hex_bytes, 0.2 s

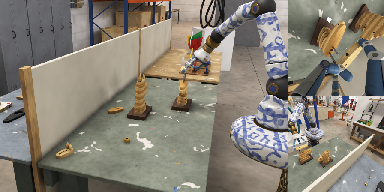R 275 401 1502, -50 86 15, -82 -52 24, 103, tips 0 28 100, 67 33 148, -67 36 148. Base. Camera 627, 1 35 94, 100 -3 0

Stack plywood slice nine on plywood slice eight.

7FF7D982E7D98067E2625800800800800800800800800800800800800
